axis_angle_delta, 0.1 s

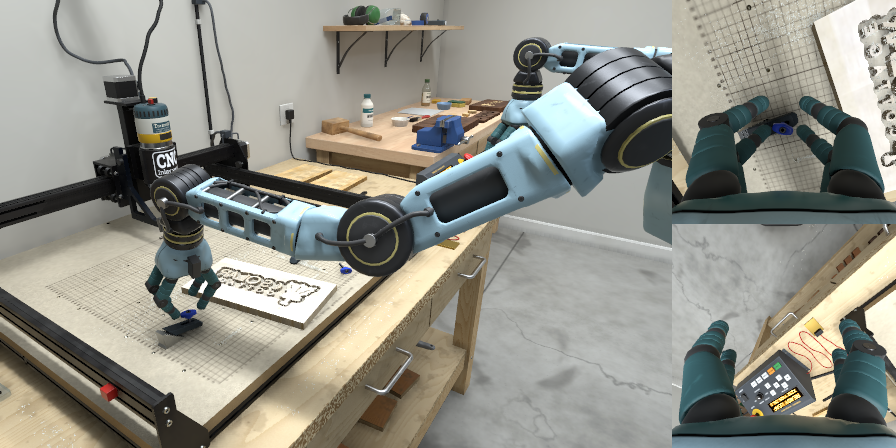R 569 13 209, 0 0 -100, 0 100 0, 112, tips 19 -66 131, 19 66 131, -19 66 131, -19 -66 131. L 386 731 50, 21 15 -97, 47 -88 -3, 30, tips 19 23 131, 19 -23 131, -19 -23 131, -19 23 131. Camera -309 598 481, 90 -18 -40, -20 -98 0

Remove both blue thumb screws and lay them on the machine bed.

right position: 0.0 0.0 0.0; rotation: 0.72 -0.69 0.01 0.1
left position: 0.2 -0.9 -0.1; rotation: 0.03 0.09 -1.00 33.1; gripper: 3.0; thumb: 0.0 0.0 0.0; index: 0.0 0.0 0.0; middle: 0.0 0.1 0.0; ring: 0.0 0.0 0.0
